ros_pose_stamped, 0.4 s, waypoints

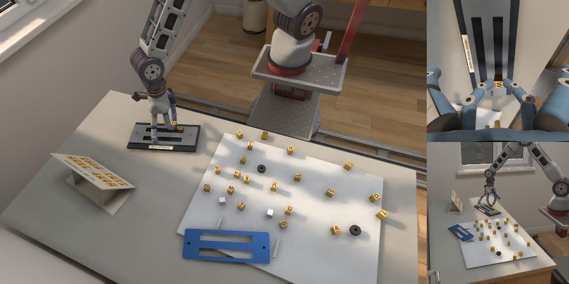R 737 -322 72, 0 0 -100, -96 -29 0, 126, tips 18 -98 131, 18 104 128, -18 15 149, -18 -14 149. Camera 1184 108 758, -50 -29 -82, -39 92 -8
pose: {position: {x: 0.7374, y: -0.3218, z: 0.0723}, orientation: {x: 0.802, y: -0.597, z: 0.001, w: 0.002}}
gripper: {position: 0.1261}
thumb: {thumb_x: 0.0184, thumb_y: -0.0983, thumb_z: 0.1306}
index: {index_x: 0.0184, index_y: 0.1035, index_z: 0.1280}
middle: {middle_x: -0.0184, middle_y: 0.0153, middle_z: 0.1491}
ring: {ring_x: -0.0184, ring_y: -0.0141, ring_z: 0.1492}

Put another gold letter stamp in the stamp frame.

pose: {position: {x: 0.7369, y: -0.3235, z: 0.0614}, orientation: {x: 0.800, y: -0.600, z: 0.002, w: 0.004}}
index: {index_x: 0.0184, index_y: 0.1035, index_z: 0.1286}
middle: {middle_x: -0.0184, middle_y: 0.0038, middle_z: 0.1454}
ring: {ring_x: -0.0184, ring_y: -0.0026, ring_z: 0.1454}
